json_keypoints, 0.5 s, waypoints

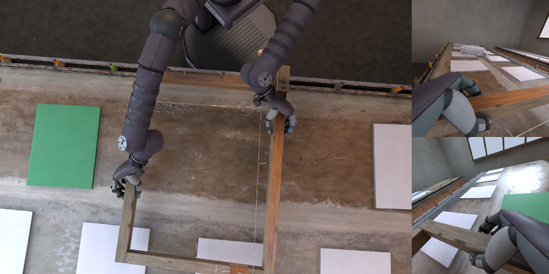R 460 -931 913, 63 -41 -66, -62 -78 -10, 33, tips 15 20 140, 21 68 140, 4 68 141, -13 67 136, -28 64 120. L 630 -371 912, 54 -46 -71, -72 -69 -10, 32, tips 15 -18 139, 20 -65 140, 3 -64 140, -13 -64 136, -28 -63 120. Camera 605 -678 2051, -12 8 -99, 64 77 -1
{"right": {"points": [384.6, -881.1, 992.4, 476.2, -910.2, 915.9, 443.7, -951.2, 910.6], "thumb": [14.6, 20.2, 139.6], "index": [21.0, 67.6, 140.4], "middle": [4.3, 68.0, 140.8], "ring": [-12.9, 67.2, 135.8], "little": [-27.6, 64.1, 120.2]}, "left": {"points": [564.8, -315.9, 996.5, 611.2, -388.5, 909.0, 648.3, -352.7, 914.3], "thumb": [14.6, -18.0, 139.4], "index": [20.0, -65.4, 140.2], "middle": [3.4, -64.5, 140.3], "ring": [-12.6, -63.7, 136.2], "little": [-27.6, -63.5, 120.4]}}

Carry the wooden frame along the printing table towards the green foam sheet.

{"right": {"points": [287.2, -979.9, 962.4, 375.1, -1014.8, 886.2, 351.9, -1044.2, 882.2], "thumb": [19.3, 56.0, 126.7], "index": [20.0, 47.5, 133.6], "middle": [4.8, 54.9, 135.9], "ring": [-11.9, 61.5, 133.9], "little": [-27.4, 62.0, 119.8]}, "left": {"points": [466.5, -414.7, 965.9, 519.0, -482.3, 879.7, 545.5, -456.3, 883.6], "thumb": [18.3, -53.8, 128.1], "index": [19.5, -45.7, 133.0], "middle": [4.2, -53.1, 135.9], "ring": [-11.9, -57.9, 134.5], "little": [-27.4, -61.4, 120.0]}}
